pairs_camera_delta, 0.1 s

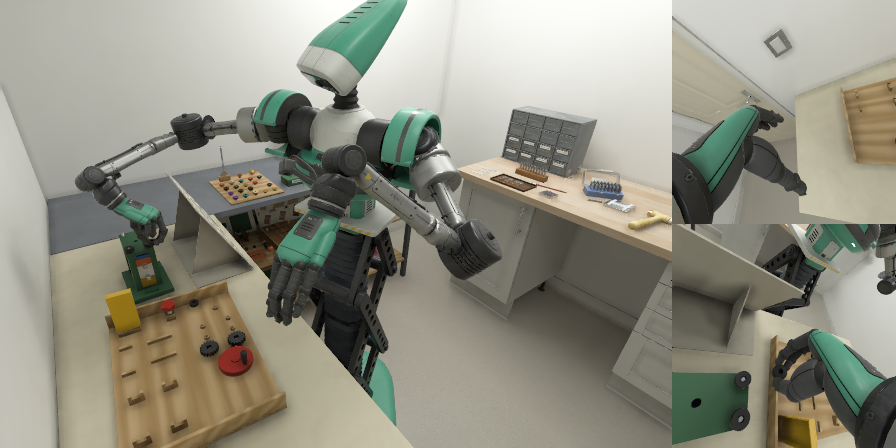R -522 44 1084, -1 88 48, 99 -5 13, 16, tips 15 29 124, 24 61 125, 6 60 125, -10 42 56, -22 42 51. L -62 110 622, -1 87 48, 55 -40 73, 96, tips 15 12 123, 21 -106 124, 4 -106 125, -13 -107 122, -28 -104 102. Base. Camera 1631, 2 -88 -48

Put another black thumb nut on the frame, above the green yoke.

R: position x=-33 y=-20 z=+37 rotation rx=+0.0 ry=+0.5 rz=+0.3 grip=-15 thumb thumb_x=+2 thumb_y=+26 thumb_z=-10 index index_x=-2 index_y=-12 index_z=-4 middle middle_x=-1 middle_y=-13 middle_z=-6 ring ring_x=+0 ring_y=+0 ring_z=+0 little little_x=+1 little_y=-1 little_z=+1 | L: position x=+0 y=+0 z=+0 | base forward=+0 left=+0 turn_left=+0.0
